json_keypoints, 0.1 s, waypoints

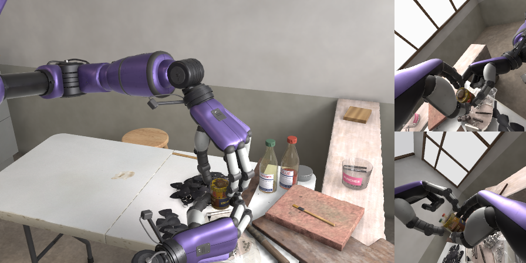R 741 138 171, 58 82 -1, 82 -58 2, 50, tips 26 42 217, 42 118 219, 11 118 219, -18 75 98, -39 73 89. L 742 145 227, 0 -2 -100, -36 93 -2, 72, tips 26 -33 218, 41 -131 219, 11 -131 219, -17 -71 116, -37 -69 104. Camera 219 -827 935, 38 81 -44, 90 -43 -2
{"right": {"points": [672.0, 40.5, 172.2, 712.7, 158.7, 169.9, 769.8, 118.3, 171.4], "thumb": [26.0, 41.8, 217.5], "index": [41.6, 117.6, 219.3], "middle": [11.0, 118.3, 218.5], "ring": [-17.9, 75.1, 98.1], "little": [-39.0, 73.1, 88.9]}, "left": {"points": [742.0, 147.3, 347.4, 725.8, 188.6, 226.7, 758.9, 102.3, 228.2], "thumb": [26.3, -32.7, 217.7], "index": [41.5, -131.2, 219.4], "middle": [11.3, -131.4, 219.2], "ring": [-17.2, -70.6, 115.7], "little": [-37.2, -68.5, 104.3]}}

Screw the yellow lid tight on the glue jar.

{"right": {"points": [672.7, 40.2, 172.1, 719.3, 154.2, 169.9, 764.5, 122.3, 171.1], "thumb": [29.2, 71.9, 210.4], "index": [39.9, 102.6, 215.6], "middle": [9.9, 103.6, 213.8], "ring": [-17.6, 75.0, 97.5], "little": [-37.6, 73.1, 88.8]}, "left": {"points": [741.8, 147.8, 346.2, 725.8, 188.9, 225.3, 758.8, 101.9, 227.2], "thumb": [26.0, -32.6, 217.7], "index": [41.5, -131.2, 219.3], "middle": [11.3, -132.1, 219.2], "ring": [-17.2, -70.7, 116.0], "little": [-37.3, -68.5, 103.9]}}
